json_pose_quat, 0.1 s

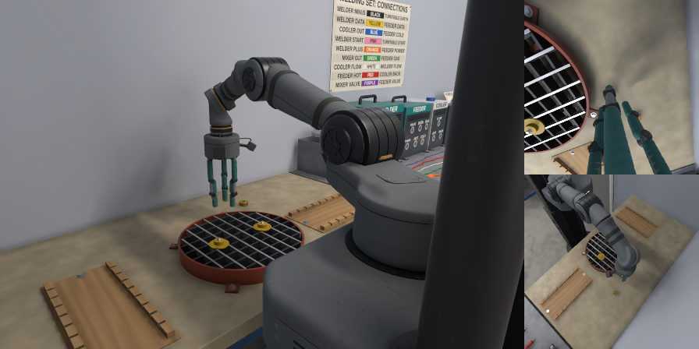R 690 -158 54, 0 0 -100, 94 33 0, 43. Base. Camera -121 408 440, 71 -63 -30, -67 -75 -1
{"arm": {"position": [0.690, -0.158, 0.054], "rotation": [0.001, -0.579, -0.815, -0.001], "gripper": 0.043}, "base": [0.000, 0.000, 0.000]}

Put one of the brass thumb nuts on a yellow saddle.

{"arm": {"position": [0.689, -0.158, 0.051]}}
